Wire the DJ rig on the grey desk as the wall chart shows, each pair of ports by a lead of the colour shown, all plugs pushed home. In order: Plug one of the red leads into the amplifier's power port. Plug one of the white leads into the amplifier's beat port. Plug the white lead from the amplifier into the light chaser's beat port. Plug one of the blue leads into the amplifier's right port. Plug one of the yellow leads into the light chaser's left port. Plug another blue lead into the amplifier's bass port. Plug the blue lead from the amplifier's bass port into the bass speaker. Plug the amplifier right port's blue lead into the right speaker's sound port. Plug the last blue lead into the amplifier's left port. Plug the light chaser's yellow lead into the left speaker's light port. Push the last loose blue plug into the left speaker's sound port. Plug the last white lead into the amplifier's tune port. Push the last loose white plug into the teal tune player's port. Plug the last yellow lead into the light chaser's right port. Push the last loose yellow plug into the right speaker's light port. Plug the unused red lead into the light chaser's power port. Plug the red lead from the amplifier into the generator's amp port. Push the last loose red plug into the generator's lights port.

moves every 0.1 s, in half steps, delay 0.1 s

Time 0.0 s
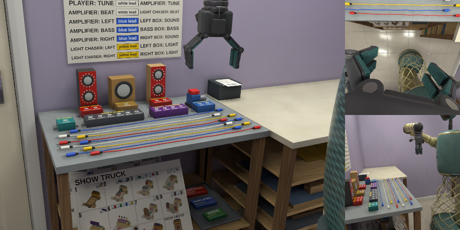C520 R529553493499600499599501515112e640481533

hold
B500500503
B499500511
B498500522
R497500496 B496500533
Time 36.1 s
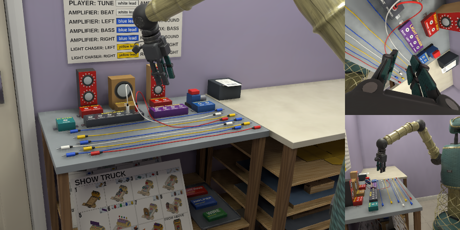C520 R498582574531593522542466584034e568486491

R564500528488478468500
R561502526488478468500
R561502526488478468500
R559500526491478469500
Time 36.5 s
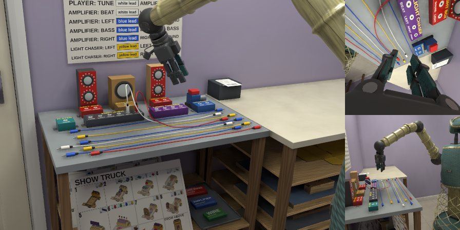C520 R511583580548586521519467593034e569488495

R557502525491478469500
R557506525489478469500
R555512525488478468500e499512516
R548526522489478469500
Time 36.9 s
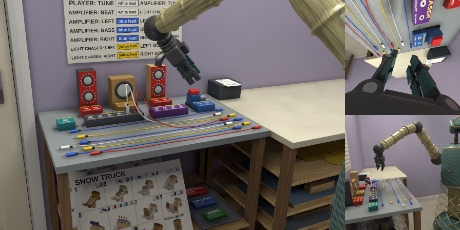C520 R524583586562575523496473596034e569489498

R542540519489478469500
R535548516491478469500
R531552515491478469500
R529554515489478469500
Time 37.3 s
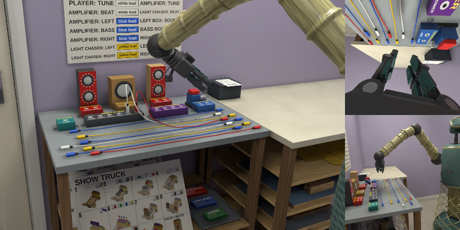C520 R533592591573562529474485596034e566494501

R529556515489478471500
R529556513492482477500
R526552510495486483500
R521544506496492490500
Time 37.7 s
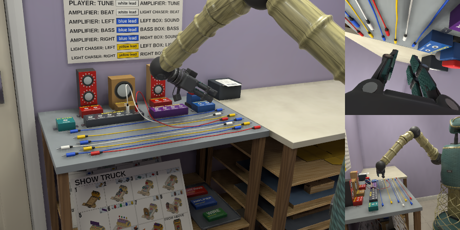C520 R539604594579549536459498591034e560502503

R515534505e498514514
R509518503e504506511
hold
hold
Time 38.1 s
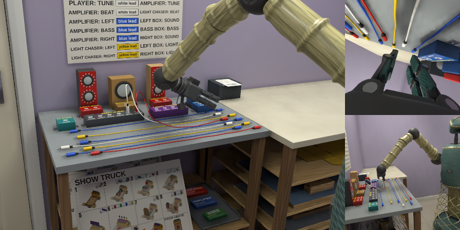C520 R542611595580547538457501590034e559505505

hold
hold
hold
R514512502500500500486
R525524504
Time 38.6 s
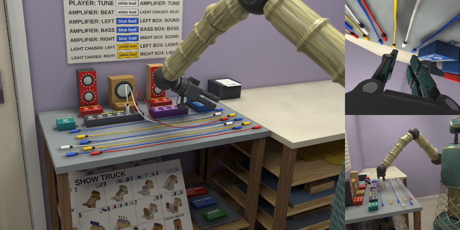C520 R542611595580547538457501590034e559505505

R525528506
R519524505498500500500
R512520500
R506514499
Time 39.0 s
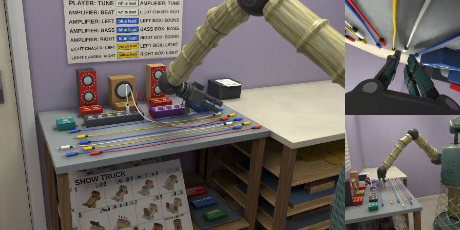C520 R547616596580548537457501590020e559506507

R500512500
R500508502
R502506500
R502504500
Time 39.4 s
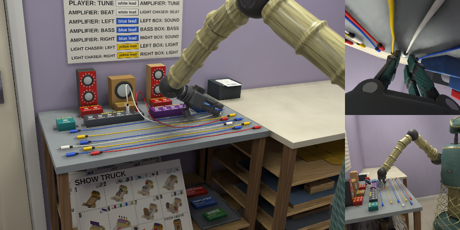C520 R548619596580548537457501590020e558508508

hold
hold
R498500498500500500480
hold
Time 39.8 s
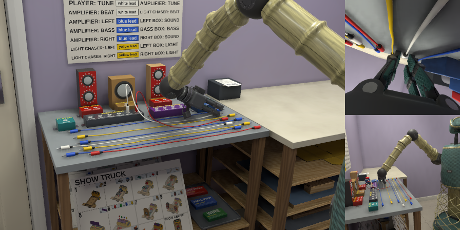C520 R548620596580548537457501590020e558508508

hold
hold
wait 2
R495482497
R491462493501502504500
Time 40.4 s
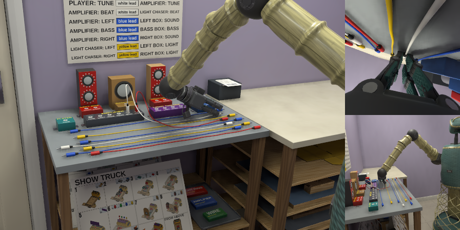C520 R547620596580548537457501590011e558508508

R486446492504508511500
R485438493507516519500e534458496
R483440495510520525500
R481444497511522529500
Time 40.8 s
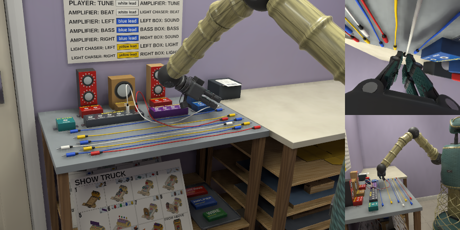C520 R545609595578553534462495593011e562501506

R481446495509522529500
R481446495509522529500
R481448495511522529500
R481448495511522529500
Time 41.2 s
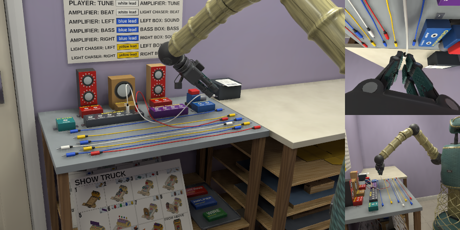C520 R540598594570567526481482596011e570493505

R483448495509522529500
R483450495509522529500
R479454494511522529500
R470460491511522529500e532474495
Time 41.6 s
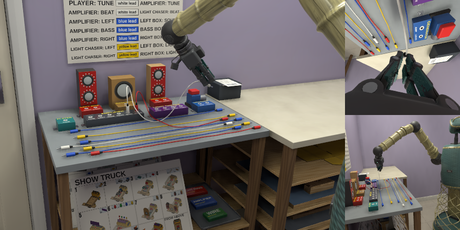C520 R536587593558579521502473596011e578486504

R462470490511522529500
R460482491509522529500
R455494487509522529500
R453498486511522531500
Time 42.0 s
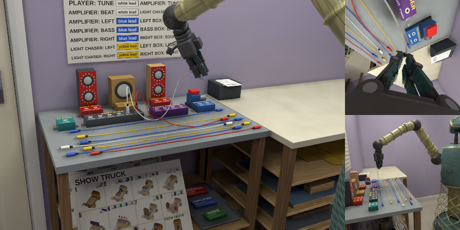C520 R529580591543588519525468591011e583481502

R453498486511520531500
R453498486511520529500
R451500486509522529500
R451500484509522531500
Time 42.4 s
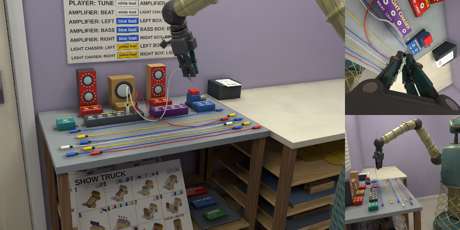C520 R518580588527594521546469583011e583479499

R453500484511522531500
R455500485511520531500
R453502486511520529500
R451504486511522529500
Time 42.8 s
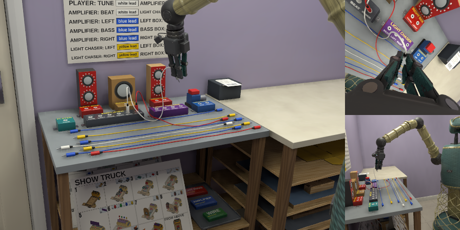C520 R508580585509596525566475571011e583477495

R453512488511522529500
R458518493511522531500
R468532502511520531500
R473544509511520529500
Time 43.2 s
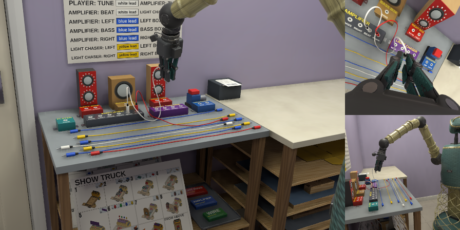C520 R498583582494594532581486557011e580476489

R480552512509518527500
R482554515508516523500
R486548515506510513500
R488538512503504506500
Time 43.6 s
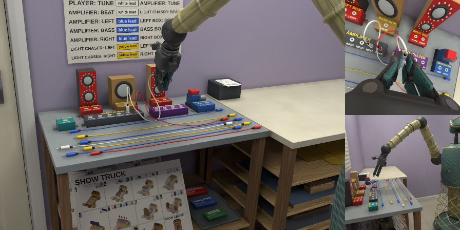C520 R492593585481589540590500544011e574479487

R493520507
R500506502
hold
hold
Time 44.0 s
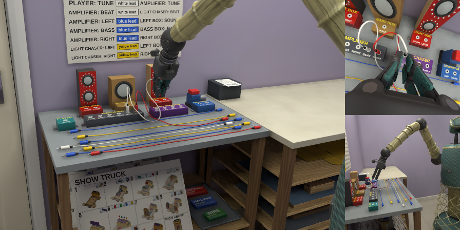C520 R491599587479588542591501542011e571482488

hold
R506522501
R515542504498500502500
R511542502
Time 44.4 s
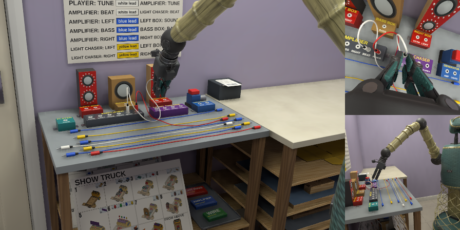C520 R491600587480589542591501542011e571482488

R504528501
R500522498
R500522498
R491514495
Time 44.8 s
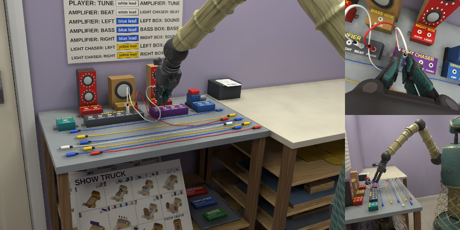C520 R493608587478589541591502542011e570484491

R480504491
R473498486
R476498488
R491500495
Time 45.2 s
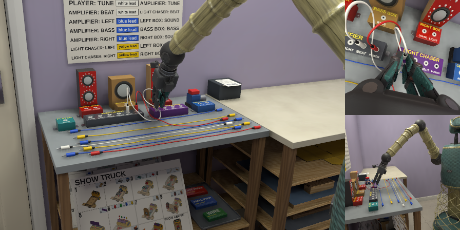C520 R489610586479589541591502542011e567486490

R509500503
R515498507
R515496507
R509498503
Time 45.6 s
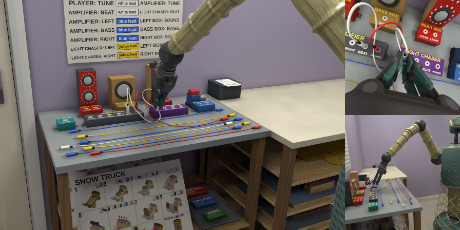C520 R490609586478589541591502542011e567486490

R502500500
R500504500
R500506500
R502508502
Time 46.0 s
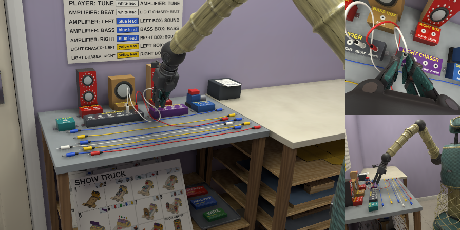C520 R491610586479589541591502542011e568486491

R502508500
hold
hold
hold
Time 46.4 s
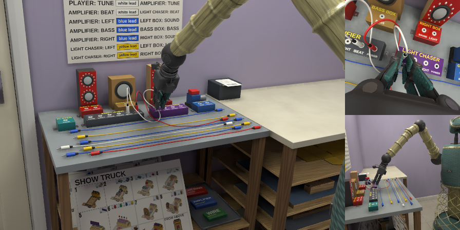C520 R491611586478588542591503542011e567486491

R500512500
R500520500
R500524500
R502524498
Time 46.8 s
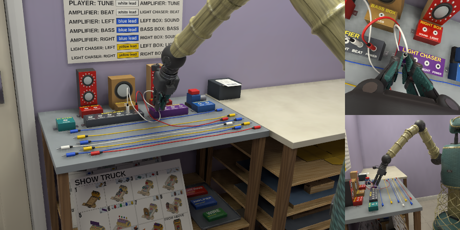C520 R491613587478588542591503542011e566487491

R500524498
hold
R500504498
R500496498
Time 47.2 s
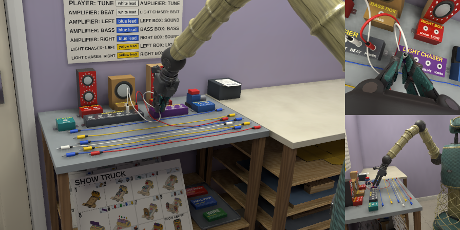C520 R491614586478588543591502542011e565488490

hold
R500496498
hold
hold
R500496498500500500513
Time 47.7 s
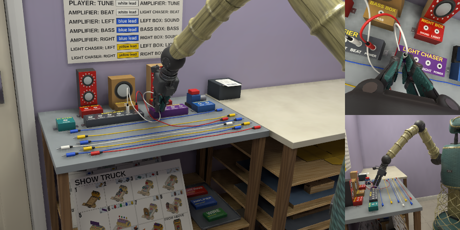C520 R491614586479589541591502542011e566488491

hold
hold
hold
R503490495
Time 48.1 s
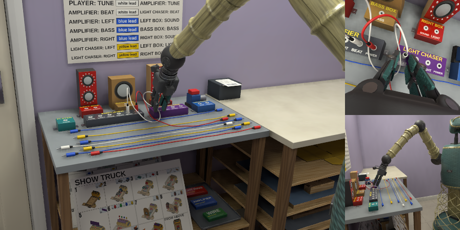C520 R491613586479589541591502542024e566488491

R510470488
R514446477496502503500
R515432469489508504500
R513428467481516507500e561458502
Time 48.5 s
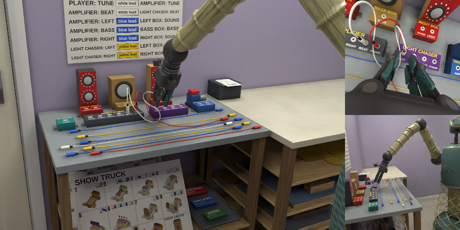C520 R493605583478589540591504541024e570483489

R509434470473520509500e564464515
R503438471469520509510
R493440471469522511500
R476448470469522511500
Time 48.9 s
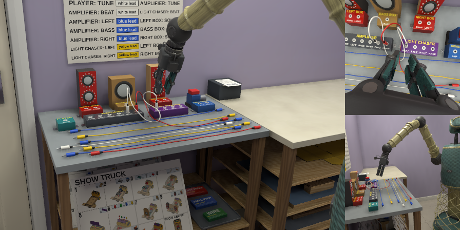C520 R494591576477594525595517525029e582475490

R459460473469522511500
R447476475468522512500
R439488474468522512500
R439492476469522511500
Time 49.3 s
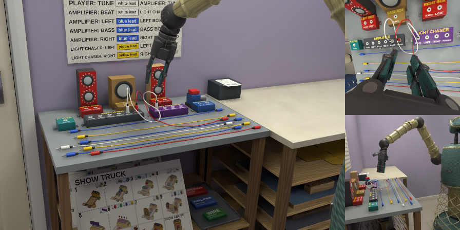C520 R485583570472596508596528503034e585475494

R439496474469522511500
R439498476469522511500
R437502474469522511500
R439502474470522513500
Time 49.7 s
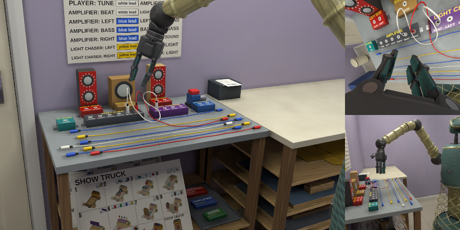C520 R472582564465593492592533480034e581481501

R439502476470522513500
R441500478470522513500
R441502478470522513500
R441504478469524511500
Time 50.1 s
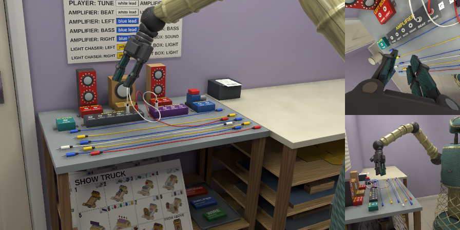C520 R459582559455587478584533458034e578488507

R441502478469524511500
R444508479470522513500
R446512481470522513500
R451524484470522513500
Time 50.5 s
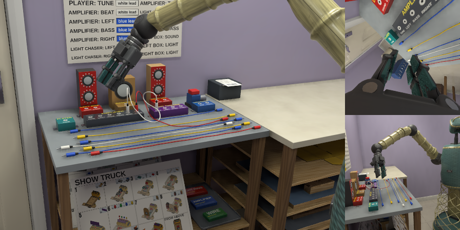C520 R446583554444577468573527437034e574495512

R457536485470522513500
R463548488469524511500
R466552490469524511500
R468552491472522513500
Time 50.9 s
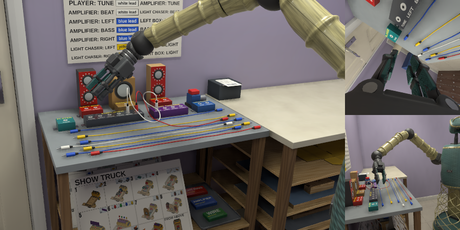C520 R437591551433564463559516421034e572503519

R470554491472522513500
R472556491473522511500
R474558490477518510500
R478552492485512507500
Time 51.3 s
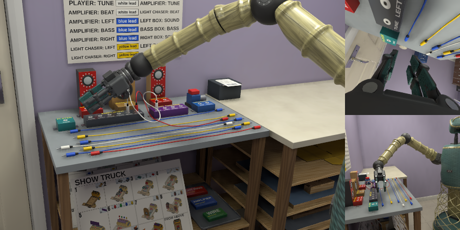C520 R430602549422551463545503411034e573514529

R483542493
R487526494
hold
hold
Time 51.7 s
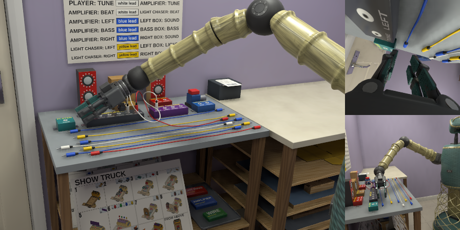C520 R427610548420548463542500409034e571522533

R502500498
R500500498
hold
hold
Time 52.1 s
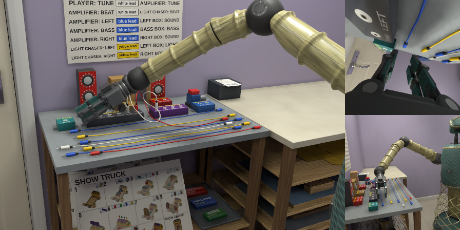C520 R427610548420547463541500409034e571523533

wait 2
R487512494500500500486
R478524490
R476528488
R480524491
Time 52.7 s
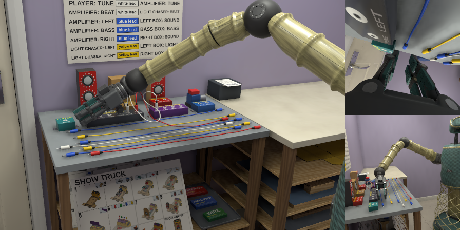C520 R425613547420548463542500409020e568525532

R489518494
R497516496
R500512498
R500508500
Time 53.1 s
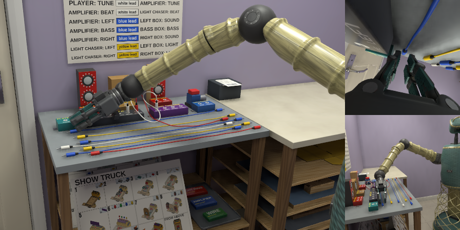C520 R422617545420548463542500409020e566529532

R500506500
R500504498
R500502498
hold
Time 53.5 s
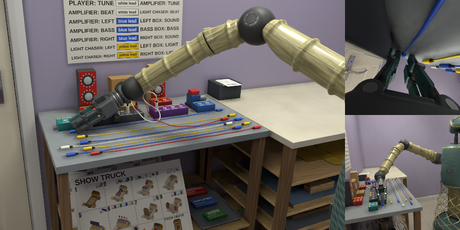C520 R422619545420547463541500409020e565530533

R500500500500498500480
hold
R500500502500500500500
hold
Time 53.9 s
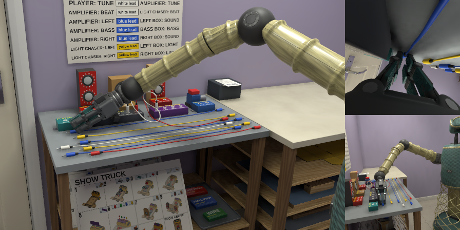C520 R422619545420547463542500409011e565530533

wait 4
R500500498
hold
hold
R504484497
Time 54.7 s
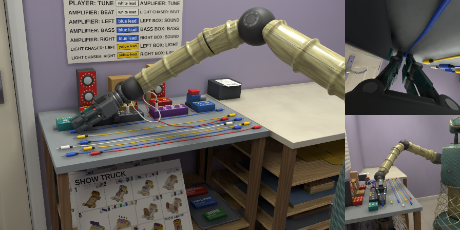C520 R422619545420547463542500409011e565530533

R508464501502498500500
R513448504511492496500
R513446504521484490500
R511448504527480489500
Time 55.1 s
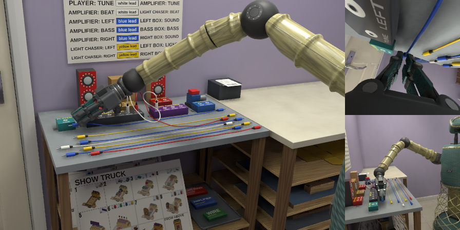C520 R424611546422551462546504411011e566525531

R514452508529478489500
R514454510528478487500
R514454508530478487500
R511456504531478489500
